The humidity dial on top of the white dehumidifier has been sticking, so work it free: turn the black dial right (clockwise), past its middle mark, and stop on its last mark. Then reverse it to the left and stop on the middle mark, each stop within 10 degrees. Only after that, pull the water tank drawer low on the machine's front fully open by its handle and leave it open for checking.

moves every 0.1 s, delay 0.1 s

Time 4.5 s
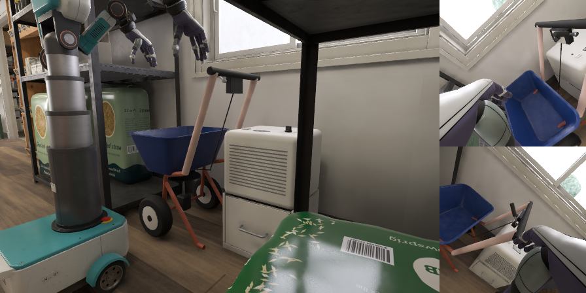C511 R471462474500600500561500579093t515490622i521603619m504605623r487605619l472601598e418414382 L416459532500600500439500421093t515510622i521397619m504395623r487394619l472399598e334460511

hold
R512494503500502501500t500504500i500497501m500496500r500496500l500498501e507511508 L499500497500504500500
R530486508499505502500t500507500i500494502m500493500r500493500l500495503e526517516 L498500493500510500500
R541481511499506503500t500510500i500491503m500490500r500490500l500493504e542509517 L497500490500514500500
R544479512499507503500t500511500i500490503m500489500r500490500l500494503 L497499489500515500500
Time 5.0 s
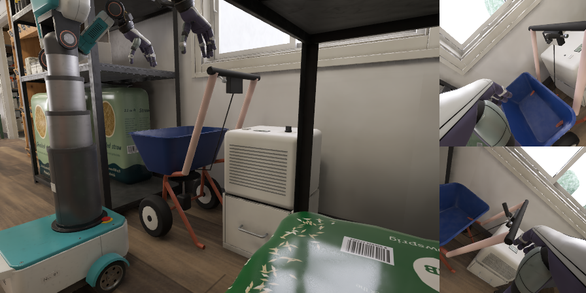C511 R482457476497600499565503576087t515497622i521598621m504599623r488598620l472597601e428418387 L415459529500600500429500429093t515510622i521397619m504395623r487394619l472399598e332460513

R544479511499507503500t500511500i500489502m500489500r500489500l501493503 L496499489500515500500
R543479511499507503500t500511500i500489501m500489500r500489500l501492503 L496500489500514500500
R543480512499507502500t500510500i500489501m500489500r500489500l501491503 L497500489500514500500
R544480512500507502500t500507500i500490500m500488500r500489500l500490503 L497499489499515500500
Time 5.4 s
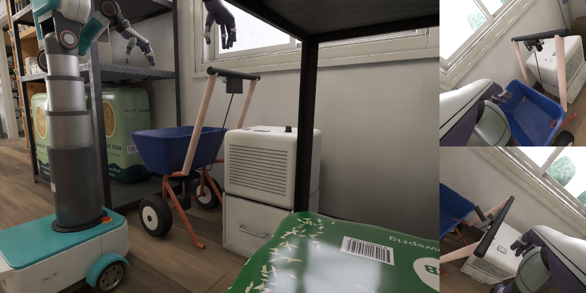C511 R501448482492600498573507568060t515510622i521584623m504585623r488585620l472588605e448413395 L414458524500600501415500447093t515510622i521397619m504395623r487394619l472398598e327460516

R544479511500507503500t500506500i500489500m500488500r500489500l500491502 L496500489499515500500
R543479511499507502500t500505500i500495500m500495500r500495500l500491502 L497500489500514500500
R543480512499507502500t500506500i500496500m500496500r500495500l500498501e536461517 L497500489500514500500
R543480512499507503500t500507500i500498500m500498500l500499500 L496500489500515500500
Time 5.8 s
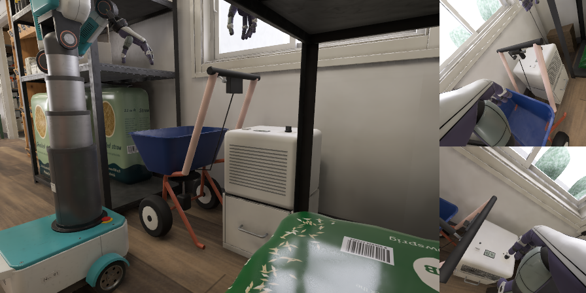C511 R521439487487599498579512560043t515517622i521575623m504575623r488576620l472578607e465400403 L412459520500600500406500467093t515510622i521397619m504395623r487394619l472399598e325460520

R541481510499506503500t500501499i500496499m500497499l500498500e530443518 L496500490500514500500
R537482509500506502500t501512497i500489499m500494499 L497499491499513500500
R535483509500506502500t500498500i500499500m500499500e521422527 L498499491499512500500
R539482509499506502500t500501501i500502501m500501501 L497500491500513500500
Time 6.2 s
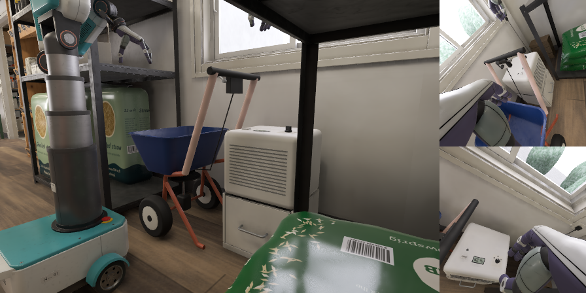C511 R538431491482598498584516552029t516525621i521568622m504570622r488573620l472576607e477369413 L411458515500600500401500487093t515510622i521397619m504395623r487394619l472398598e323460524

R543480511499507502500l501497501 L496500489500514500500e498499514
R544479513500507502500m500502500 L497500489500514500500e500497522
R543480512500507502500l500499500 L497500489500515500500e502496527
R543480511499507502500l500501500 L497500489499515500500e502496521
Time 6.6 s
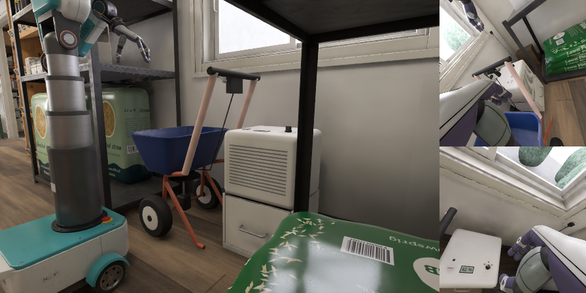C511 R557422496478598499588520543036t515522622i521573623m504573623r488573620l473574608e484353435 L410459510500600501400500509093t515510622i521397619m504395623r487394619l472398598e323459533

R539481510499507502500 L497499491499513500500
R523488507 L498499494500508500500
Rl500501500
R501498498
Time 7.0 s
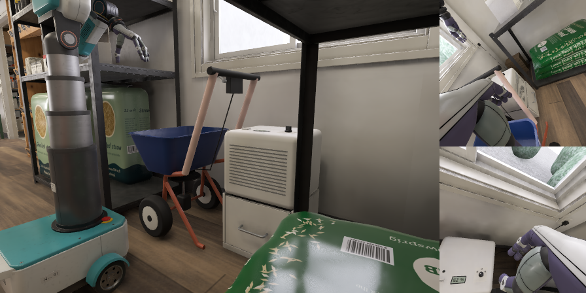C511 R567418499476597499590523537036t515522622i521573623m504573623r488573620l473575608e487354449 L409458508500600501402500522093t515510622i521397619m504395623r487394619l472399598e323458536

hold
hold
hold
R498501499 L498501499
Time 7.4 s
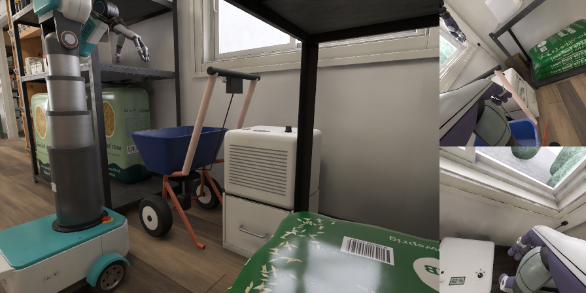C511 R568418500476597499590522537036t515522622i521573623m504573623r488573620l473575608e487354450 L409459508500600500402500522093t515510622i521397619m504395623r487394619l472399598e323458536

R498504498e500506498 L498505498e500505500
R500509498e501511498 L500509499e502510501
R501513499e501514498 L502511501e503513501
R500514499e501516498 L501513500e502515501
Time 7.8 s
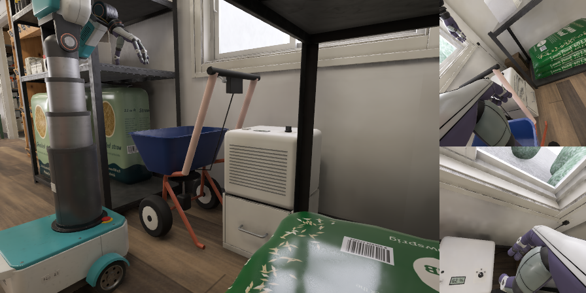C511 R568422500476597499590522537036t515522622i521573623m504573623r488573620l473575608e487358449 L409462508500600500402500522093t515510622i521397619m504395623r487394619l472399598e323462536

R499516497e502519498 L499517499e501518501
R500520500e502521499 L499520500e500520501
R500523504e502522501 L500523501e498521501
R500526503e503523500 L500526500499500500500e497521501
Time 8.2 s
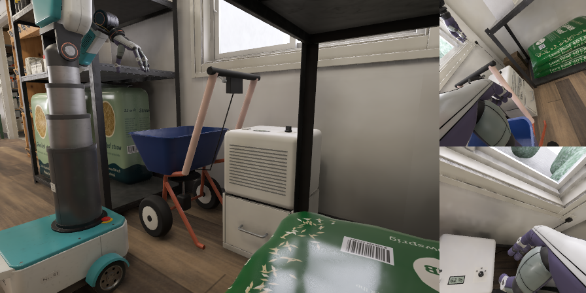C511 R567431499476597499590522537036t515522622i521573623m504573623r488573620l473575608e488367447 L409471508500600500402500522093t515510622i521397619m504395623r487394619l472399598e323470537

R500523501500500500500e503523500 L499524500e498521501
R500522500e502522499 L500521500e500522500
R500520500e502521498 L500520500e502522500
R499521499e502522496 L500521499e502522500
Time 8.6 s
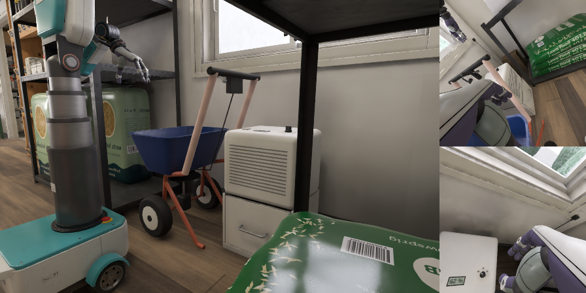C511 R568441499476597499590523537036t515522622i521573623m504573623r488573620l473575608e489377447 L409482508500600499402500522093t515510622i521397619m504395623r487394619l472399598e322480537

R499521499e502522497 L500522499500500501500e501522499
R499519500e502521498 L500520500e502521499
R500519499e502520498 L499521500499500501500e500521500
R500520500e502521499 L499522500498500501500e500521500
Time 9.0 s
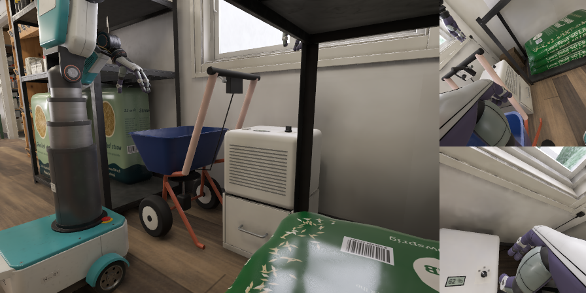C511 R567451499476597499590523537036t515522622i521573623m504573623r488573620l473575608e489386445 L409491508499600499402499522093t515510622i521397619m504395623r487394619l472399598e323490537

R500521500e502522499 L499524499498500501500e499522499
R500521500e502523498 L500525499498500501500e499522499
R499520499e502522497 L499524499498500502500e500522499
R499520500e502522498 L499524500498500502500e500521499
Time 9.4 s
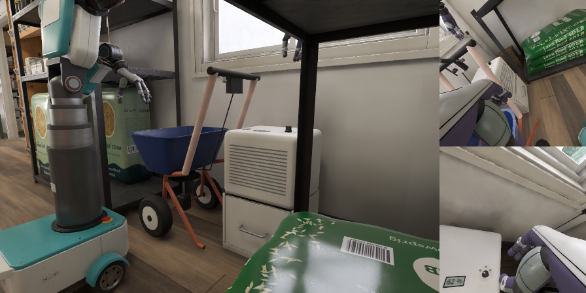C511 R568460499476597499590523537036t515522622i521573623m504573623r488573620l473575608e490395444 L408503507496600496402498522093t515510622i521397619m504395623r487394619l472399598e322499537

R500521500499500501500e502522499 L499523500498500501500e500521500
R500520500e502523499 L499522499498500501500e500522499
R500520500500500500500e502523497 L499524499498500502500e500522499
R499520499e502522496 L499524499498500502500e500521499
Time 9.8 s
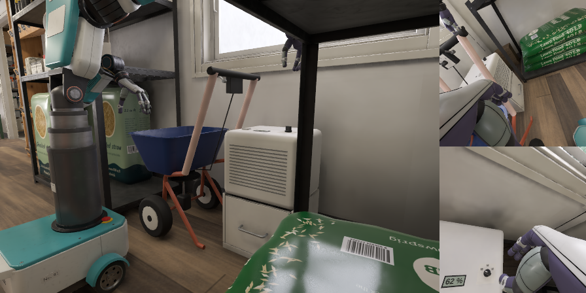C511 R568469499476597499590523537036t515522622i521573623m504573623r488573620l473575608e491405443 L408513507494600492403496522093t515510622i521397619m504395623r487394619l472398598e322509536

R499519500e502522496 L499522499498499502500e500521499
R500520500e502523497 L499523499498499502500e499520499
R500520500e502522498 L499524499498500501500e499520499
R500521499e502523497 L499524499498501501500e499521499
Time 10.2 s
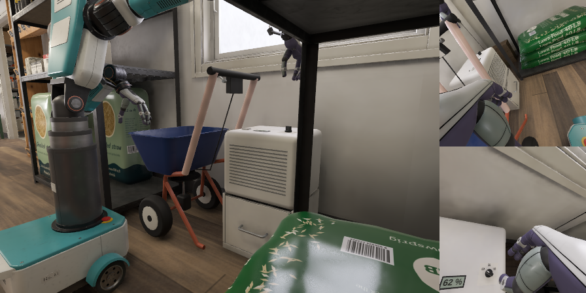C511 R568479499476597499590523537036t515522622i521573623m504573623r488573620l473575608e492415442 L408524507492599489403494522093t515510622i521397619m504395623r487394619l472399598e322518536

R499520500e502524497 L499522498498500502500e501521499
R499519500e502524497 L499523498497500502500e500520499
R499518498e501525495 L498522498497500502500e499520498
R499518496e501526495 L498522497498500502500e499520498
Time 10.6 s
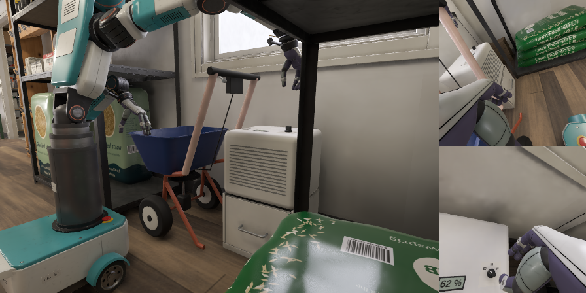C511 R568488499476597499590523536036t515522622i521573623m504573623r488573620l473575608e493426440 L407534506488598485403492522093t515510622i521397619m504395623r487394619l472399598e322527536

R499519500e502524497 L499522498498500502500e499520498
R500520503e502523500 L499523499498500502500e499520499
R500520503e503524500 L499523499497500502500e498520500
R500518502e502525499 L499521499497500502500e499519499
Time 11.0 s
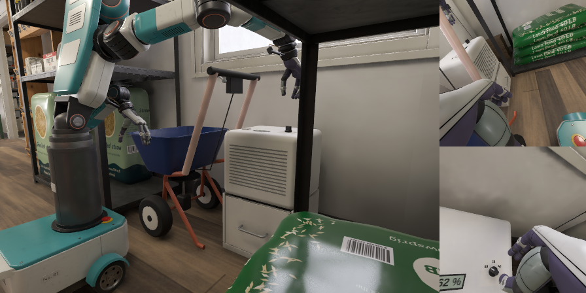C511 R568497499476597499590523537036t515522622i521573623m504573623r488573620l473575608e494437439 L407544505485597481403490523093t515510622i521397619m504395623r487394619l472399598e321536535

R500517500e502525498 L498521499498500502500e499519499
R500518499e501527496 L498521498498500502500e499519499
R500518497e501529495 L498521498497500502500e499519499
R499518498e501529496 L499520498497500502500e499519498
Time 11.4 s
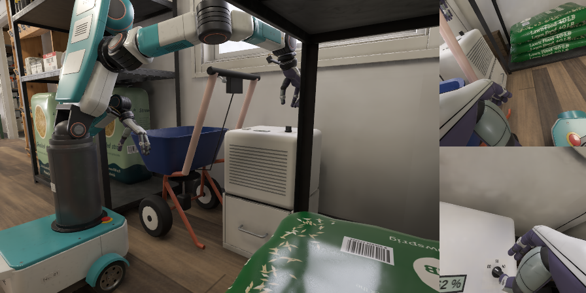C511 R568505499476597499590523537036t515522622i521573623m504573623r488573620l473575608e494449437 L406554504482596477403488523093t515510622i521397619m504395623r487394619l472398598e321544534

R500518500e501529497 L499521498498500502500e499518498
R500517500500500500500e501529498 L499519498498500502500e500518498
R499513500e501529498 L498516498498500501500e501518498
R499510499e501528498 L498512498498500501500e501517498
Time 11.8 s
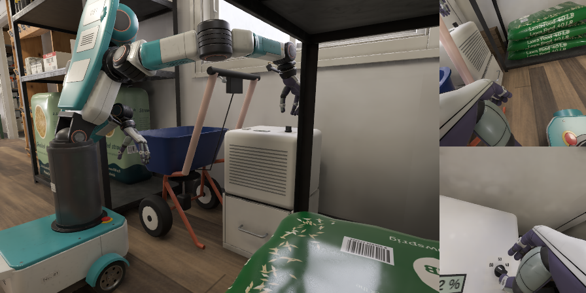C511 R567512499476597499590523537036t515522622i521573623m504573623r488573620l473575608e495462436 L405562503480595474404486523093t515510622i521397619m504395623r487394619l472399598e321552533

R499507499e500519499 L499509499e501511498
Re500509499 L500505499e500505499
R499500500501500500500 L499502499
R500501500
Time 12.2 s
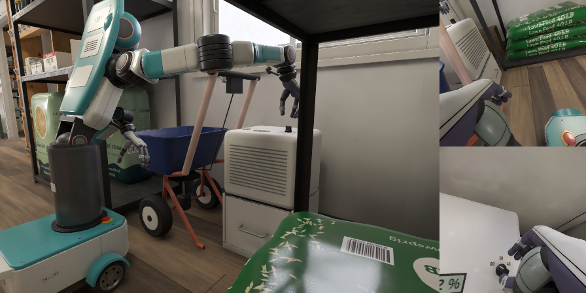C511 R567514499476597500590523537036t515522622i521573623m504573623r488573620l473575608e495468436 L405564502480594473404486524093t515510622i521397619m504395623r487394619l472399598e321555533

R500500500
hold
hold
R500511497t500504499i500493499m500498500r500496500l500498500
